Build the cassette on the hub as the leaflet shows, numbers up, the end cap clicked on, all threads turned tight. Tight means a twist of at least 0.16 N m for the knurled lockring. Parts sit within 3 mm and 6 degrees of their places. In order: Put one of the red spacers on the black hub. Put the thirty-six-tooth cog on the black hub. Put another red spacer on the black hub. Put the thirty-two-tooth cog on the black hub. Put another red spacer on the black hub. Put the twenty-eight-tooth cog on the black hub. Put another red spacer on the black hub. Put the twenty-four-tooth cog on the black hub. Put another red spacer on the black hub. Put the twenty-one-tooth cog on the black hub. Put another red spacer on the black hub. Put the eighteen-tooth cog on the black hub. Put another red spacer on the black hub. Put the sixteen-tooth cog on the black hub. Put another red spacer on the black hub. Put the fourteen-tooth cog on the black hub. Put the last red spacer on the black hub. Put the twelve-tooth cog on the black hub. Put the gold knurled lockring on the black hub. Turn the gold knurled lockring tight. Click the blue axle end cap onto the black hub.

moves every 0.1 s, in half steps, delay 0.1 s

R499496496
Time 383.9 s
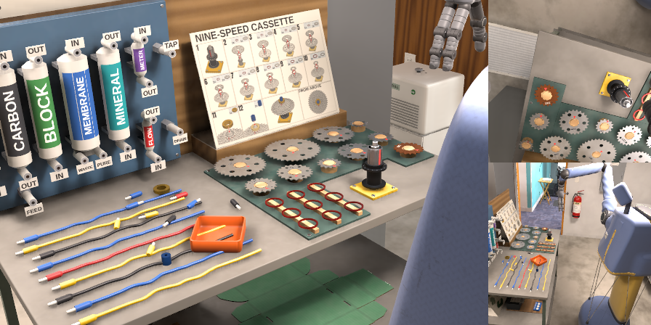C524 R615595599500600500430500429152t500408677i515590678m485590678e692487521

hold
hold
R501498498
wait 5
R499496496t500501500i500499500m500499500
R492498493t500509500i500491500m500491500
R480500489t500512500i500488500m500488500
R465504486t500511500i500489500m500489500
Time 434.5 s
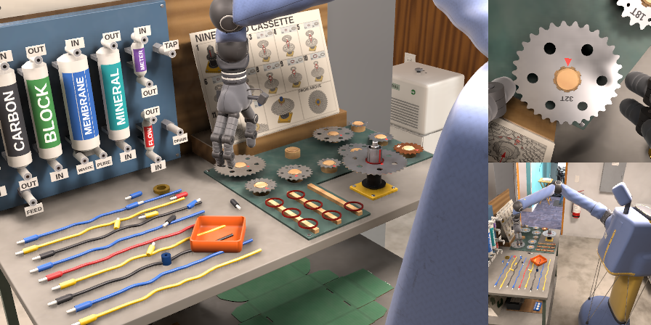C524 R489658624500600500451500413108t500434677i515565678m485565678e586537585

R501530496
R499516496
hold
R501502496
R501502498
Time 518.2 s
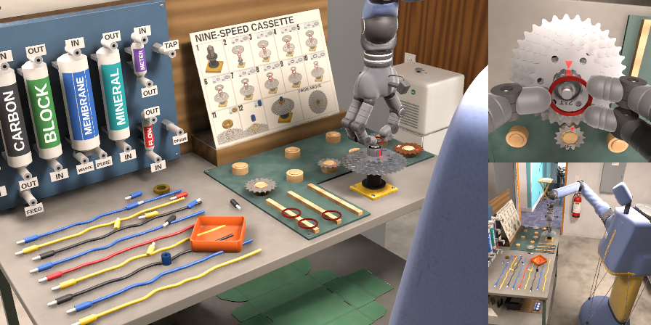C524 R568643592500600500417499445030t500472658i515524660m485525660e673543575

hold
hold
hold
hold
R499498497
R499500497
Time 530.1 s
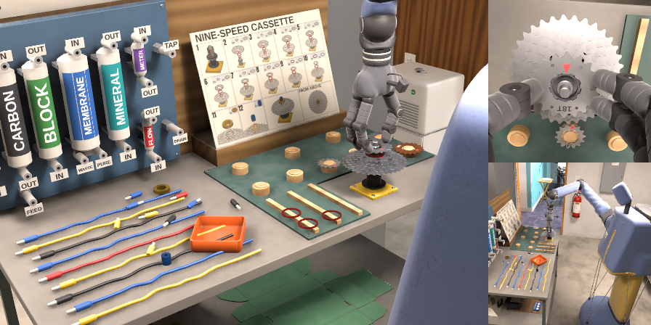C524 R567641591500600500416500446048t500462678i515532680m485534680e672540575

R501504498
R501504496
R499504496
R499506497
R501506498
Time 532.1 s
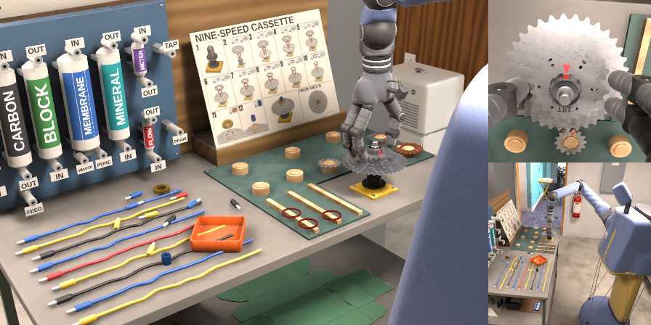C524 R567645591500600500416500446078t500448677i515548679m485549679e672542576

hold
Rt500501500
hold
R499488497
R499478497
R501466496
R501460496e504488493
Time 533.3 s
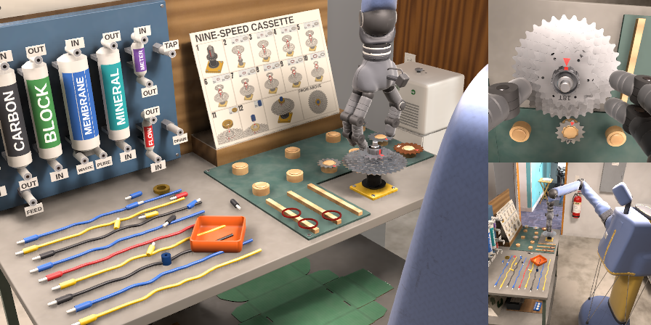C524 R567638591500600500416500446076t500450677i515549678m485548678e672539575

R492468487t500509490i500488486m500488485e497484495
R477472469t500512485i500486483m500487483e484476499
R462488450t500512485i500489486m500489486e469474505
R449506437500502500500t500509495i500502502m500501502e456476511
R444520429t500505501i500499503m500498503e447480514
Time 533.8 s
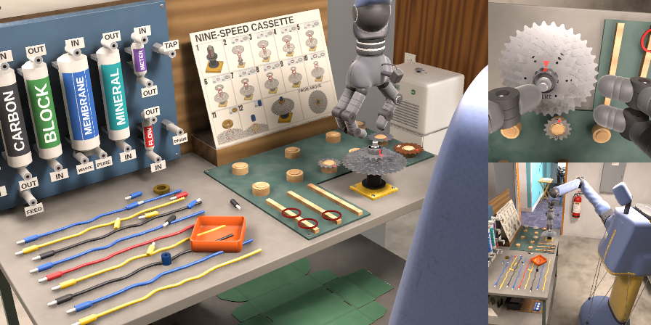C524 R561634584500600500416500446047t500464661i515533661m485533661e668534574

R442530426t500496503i500497498m500497498e442484517
R442538426499502502500t500497497i500497494m500498495e439490518
R443546429t500499495i500499495m500499495e432496520
R447552432497502501500t500503496i500499499m500500499e430504521
R454556441497502501500e436510521
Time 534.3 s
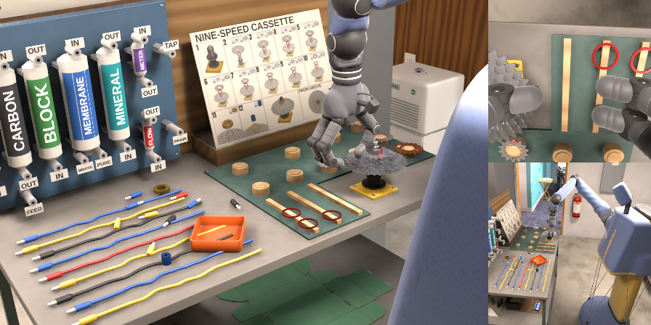C524 R546644566501600501415501448045t500465659i515533660m485532660e649527579

R466560451499502502500t500502501i500496499m500496499
R475554467t500509497i500491497m500491497e468540525
R484548478499502504500t500501500i500500499m500499500e485558527
R495536490t500499500i500502501m500502501e498550518
R500524494
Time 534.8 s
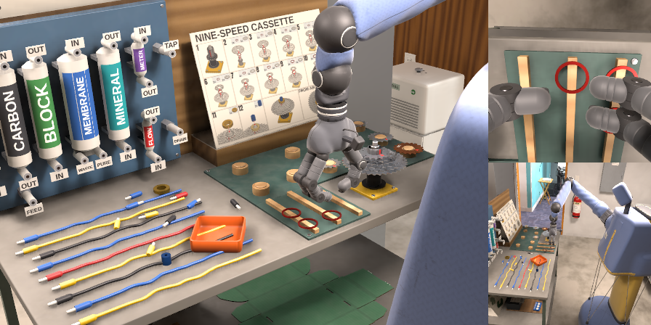C524 R538659557500600500414500449034t500471658i515527659m485527659e634533584

R499510496
hold
hold
hold
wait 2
R501508496
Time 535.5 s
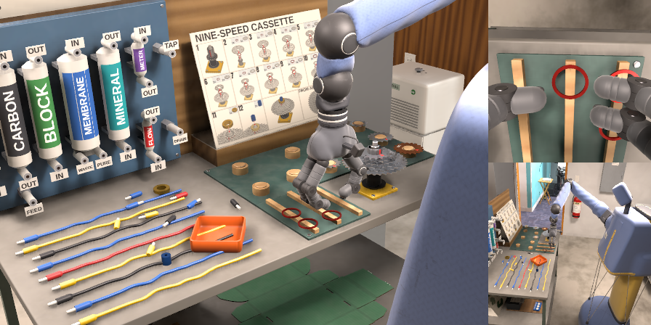C524 R538661557499600500414499449040t500468659i515530660m485530660e634536586

R501520496
R501532498
R499536497
R499528496
R499516496e504526508
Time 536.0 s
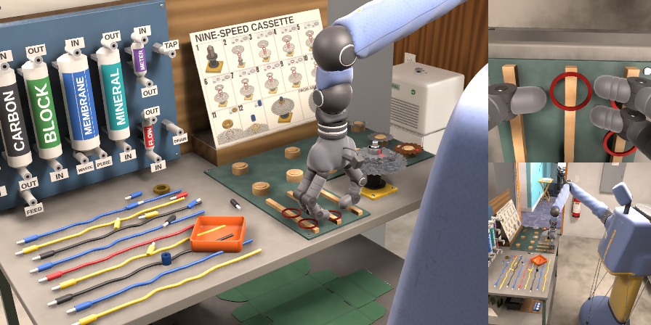C524 R538669557500600500414500449040t500468659i515530660m485530660e632540587

R501506496e505520504
Re506512502
hold
hold
R499498497t500505500i500496500m500496500
Rt500508500i500493500m500493500
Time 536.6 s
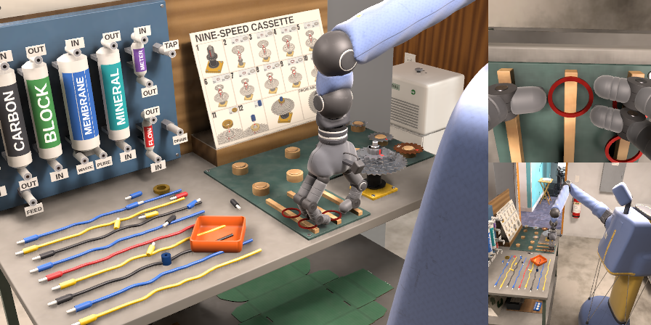C524 R538670557500600500414500449040t500468659i515530660m485530660e632543588

Rt500503499i500498499m500498499
Rt500498500i500497500m500499500
Rt500499499i500499499m500499499
Rt500501499i500497499m500497499
hold
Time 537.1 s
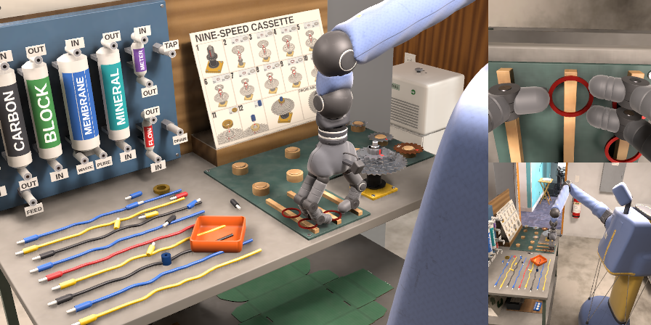C524 R538670557500600500414500449033t500470658i515526660m485527660e632543588

Rt500503500
Ri500498500m500498500
hold
Rm500498500
Rt500503499i500498500m500497500
hold
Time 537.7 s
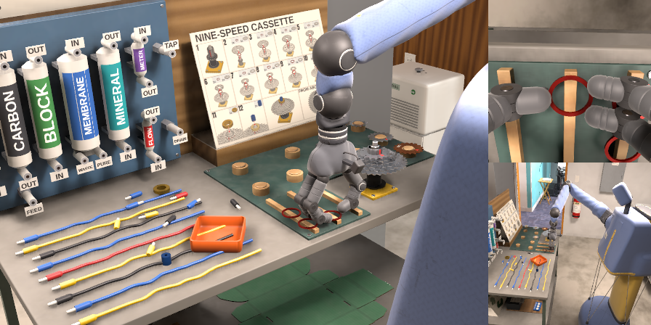C524 R538670557500600500414500449031t500472658i515525660m485525660e632543588

R501498498i500497499
R501488498
R501476498
R502460501
R507448504501500498500
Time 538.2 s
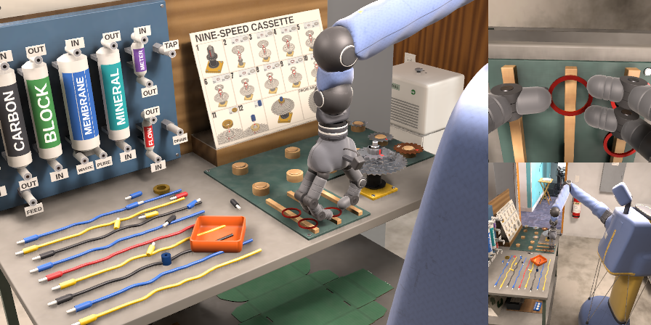C524 R538667557499600500414499449030t500472658i515524660m485525660e633542588

R514436515
R523428526e554480482
R537426542e572486480
R546430553e578498479
R553440562e580510480
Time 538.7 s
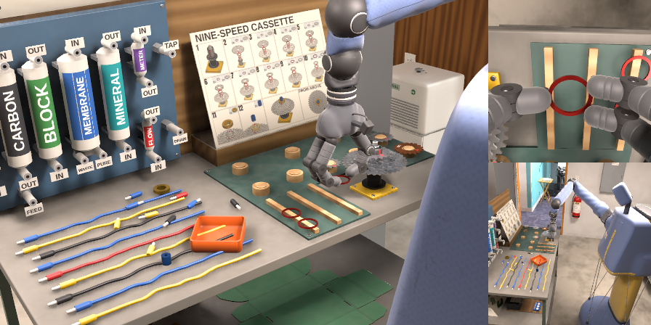C524 R545650564499600500414499449030t500472658i515524660m485525660e645537584

R558450567e580516480
R560458573e573522482
R562468573e567522482
R559482570e557514481
R553494564e546506482
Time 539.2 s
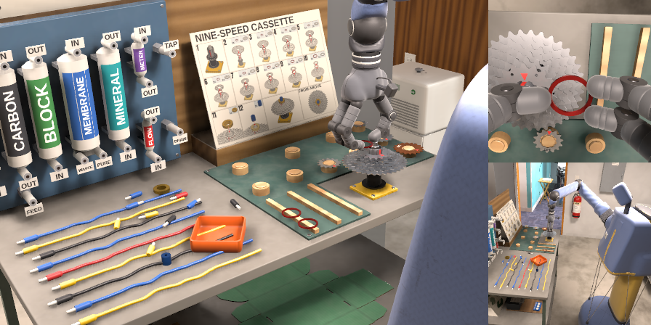C524 R560639583499600499414499449030t500472658i515524660m485525660e666541578

R539512547e531510489
R525528527e518518497
R511530510e503516503
R504522501e503512503
R499510497
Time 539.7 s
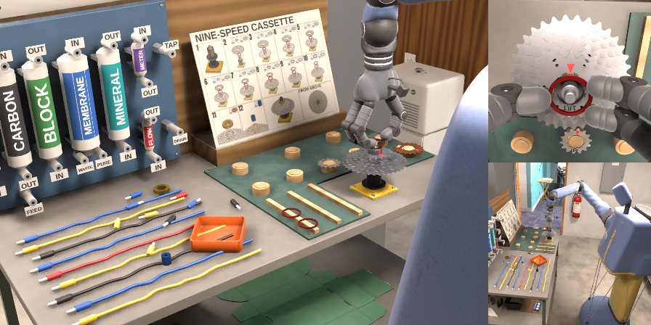C524 R568644592500600499414500449030t500472658i515524660m485525660e673544576

hold
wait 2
R501498498
hold
R501500498
R499502497
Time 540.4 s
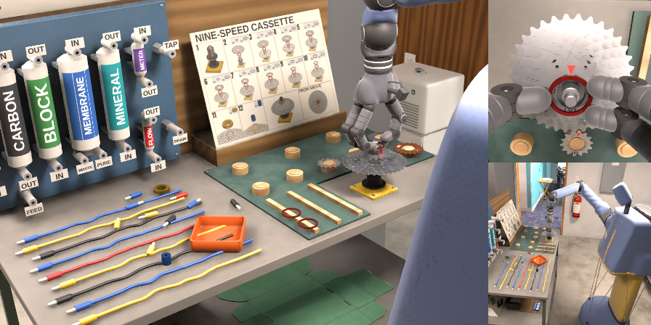C524 R568646592500600500414500449030t500472658i515524660m485525660e672544576

R499504496
R499504496
R501504498
R501506498
R501508498
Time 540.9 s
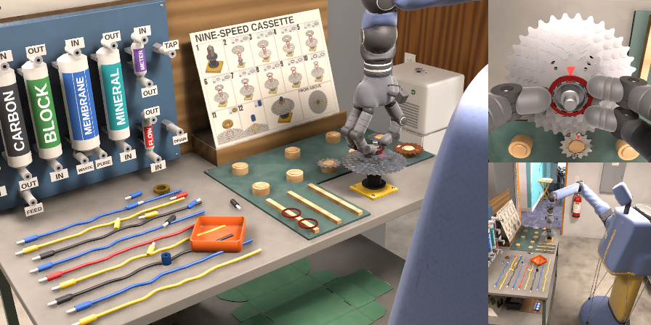C524 R568648592500600500414500449030t500472658i515524660m485525660e672545576

R501508496
R501506496
hold
R499498497
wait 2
Rt500502500i500499500m500499500
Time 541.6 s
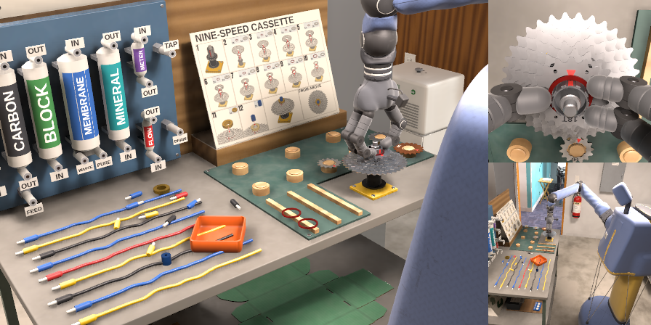C524 R568650592500600500414500449030t500472658i515524660m485525660e672546577

Rt500499500i500499500m500499500
Rt500498500i500502500m500502500
Rt500497500i500503500m500503500
Rt500496500i500505500m500505500
Rt500495501i500507500m500507500
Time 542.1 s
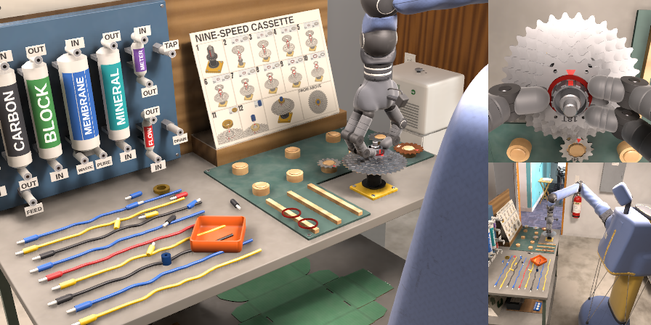C524 R568650592500600500414500449033t500470658i515526660m485526659e672546577

Rt500495501i500507501m500507501
Rt500496501i500506501m500506501
Rt500495502i500503501m500502501
Rt500499501i500499500m500498500
Rt500502500i500496499m500496499
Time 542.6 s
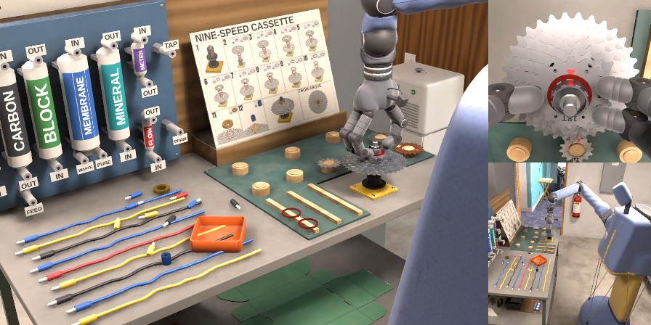C524 R568649592500600500414500449045t500465659i515532660m485532660e672546577

Rt500504500i500495499m500495499
hold
Rt500503498i500499500m500499500
Ri500501500m500501500
Rt500501499
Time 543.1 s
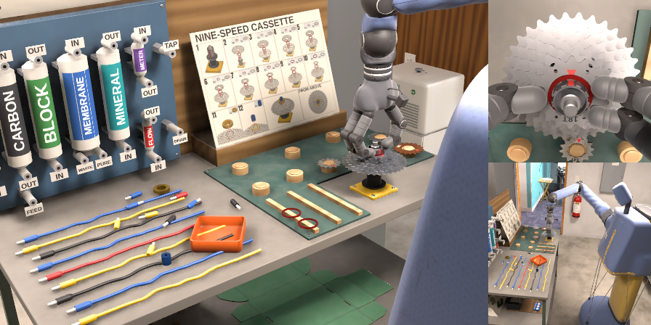C524 R568650592500600500414500449037t500469658i515528659m485528659e672546577

Rt500499501i500502501m500502501
Rt500498501i500504501m500504501
Rt500498501m500504502
Ri500504501m500504501
Rm500504501
Rt500499500
Rm500503501
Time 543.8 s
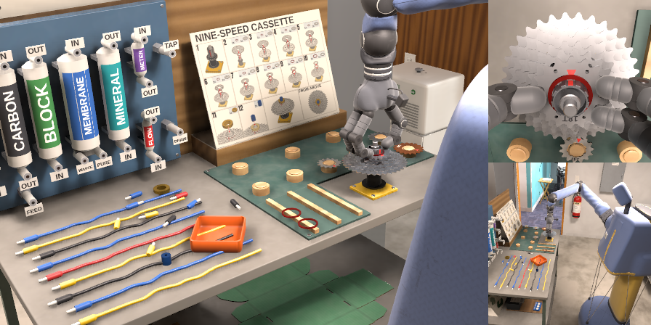C524 R568650592500600500414500449042t500467658i515532660m485532660e672546577

Ri500501501
R501488498t500494504i500510509m500511509
R501470498t500490513i500520520m500520520
R502448501t500486518i500516518m500519520e509486492
R502430507i500506509m500508511e509466486
R506420527i500497501m500496501e504448480
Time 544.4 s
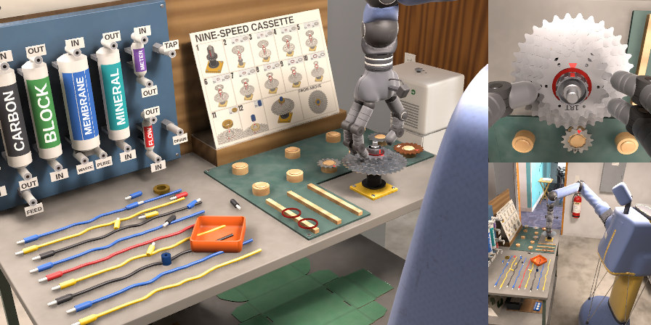C524 R568642593500600500414500449075t500455673i515551679m485553679e673544576

R513422551t500496502i500496499m500493498e501440477
R519438576t500500499e497452482
R524464594e494474492
R527492602e492498504
R527514604
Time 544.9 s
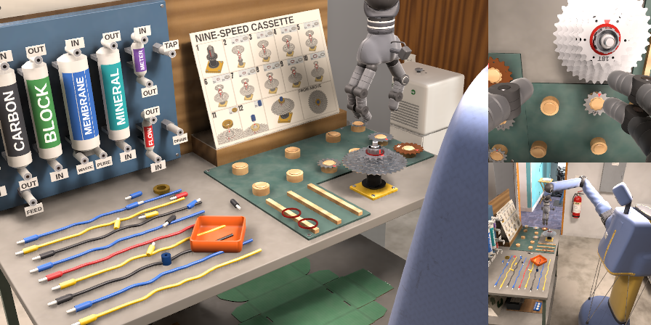C524 R573628611500600499414499449072t500452677i515547678m485547678e673532571

R526528599503500499500
R525538597
R526544595
R524548592
R524554588
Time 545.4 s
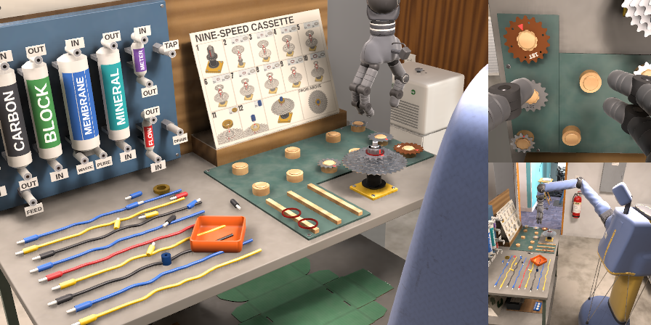C524 R580637638500600499414499449072t500452676i515547678m485547678e667535575

R520556580
R518554567e475540523
R513548551504500501500e486552523
R510540533
R507530517
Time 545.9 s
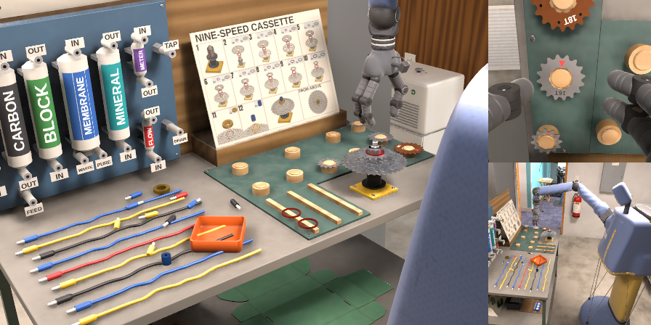C524 R584651656500600499414499449072t500452676i515547678m485547678e660543581

R503516505
R501506498
hold
hold
Rt500508500i500490500m500490500
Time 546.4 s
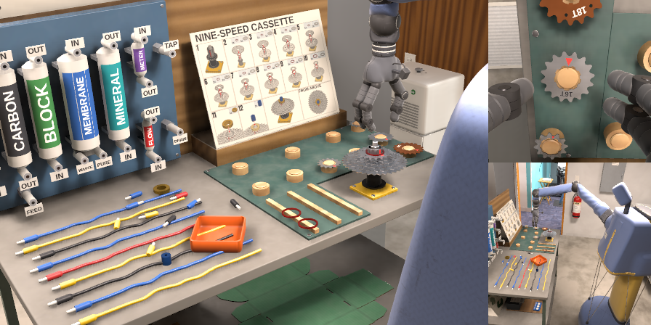C524 R585655658500600500414500449072t500452676i515547678m485547678e660545582

Ri500487500m500486500
Ri500487500
hold
hold
hold
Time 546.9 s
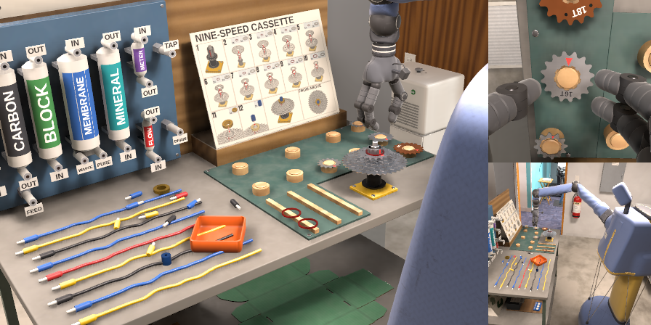C524 R585655658500600500414500449051t500460676i515533678m485533678e660546582

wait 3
R499508497
R499520497e495526509
R499530497e496538511
R501534498
R501528498
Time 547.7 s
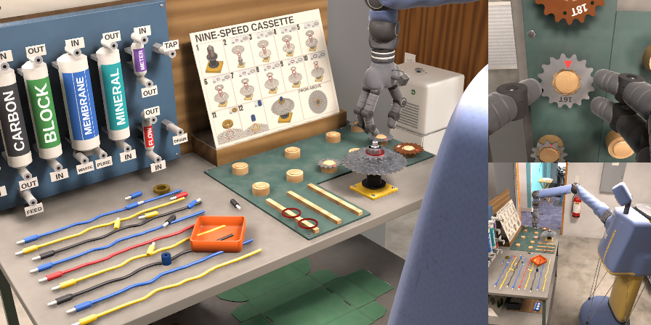C524 R585660658500600500414500449050t500460676i515533678m485533678e660549583

R499516496
R499506496
R501500496
Rm500499499
Rt500500501m500498499
Rt500509501i500493501m500492500
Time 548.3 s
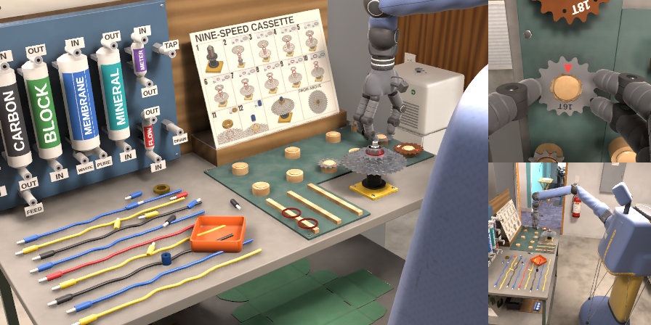C524 R585664658500600500414500449050t500460676i515533678m485533678e660552583

Ri500494501m500493501
Rt500508501m500495501
Rt500502500i500498500m500498500
Rt500499500m501500500
Rt500497500i500501500
Rm501501501
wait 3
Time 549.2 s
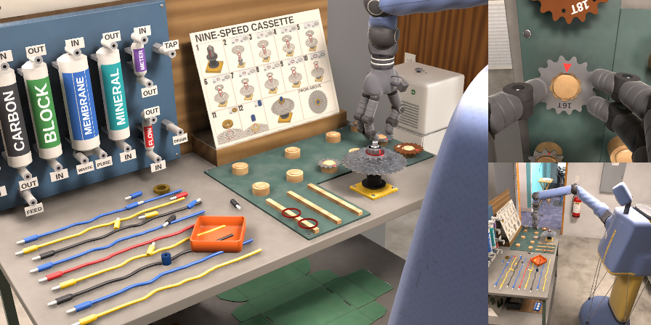C524 R585663658500600500414500449042t500465677i515530679m485529679e660552583

Rt500508498i500491498m500492498
Rt500512497i500489497m500489497
Rt500514497i500489497
Rt500515497i500489497m500489497
Rt500515496m500491498
Rt500516496i500491498
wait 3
R501492496
R502478494
R498458487
R494442473
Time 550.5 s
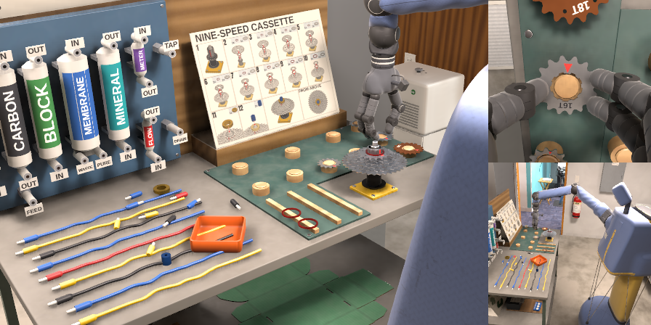C524 R585662658500600500414500449040t500467677i515529679m485530679e661551583

R486432453
R481432435500498500500e519480487
R478434419e520476485
R478438408499498497500e518474485
R476446401498498499500e516466482
